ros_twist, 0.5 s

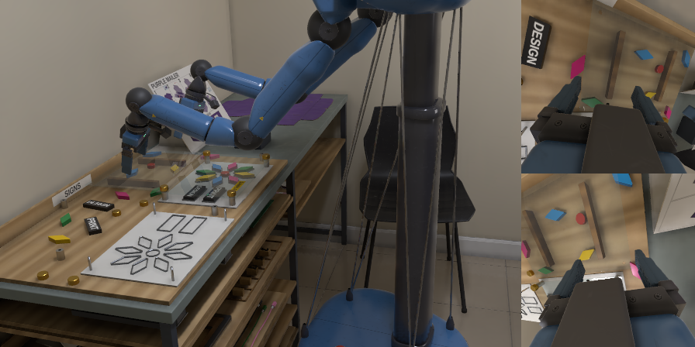R 674 38 936, 24 24 -94, 8 -97 -23, 94. L 673 332 937, 37 -21 -90, 13 -95 27, 94. Base. Camera -469 1747 1533, 42 -84 -35, -90 -43 -5

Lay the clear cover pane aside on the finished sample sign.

right_twist: {linear: {x: 0.101, y: 0.021, z: -0.068}, angular: {x: 0.12, y: -0.14, z: 0.03}}
right_gripper: {position: 0.094}
left_twist: {linear: {x: 0.000, y: -0.005, z: -0.073}, angular: {x: 0.00, y: 0.00, z: 0.00}}
left_gripper: {position: 0.094}
cmd_vel: {linear: {x: 0.000, y: 0.000}, angular: {z: 0.000}}
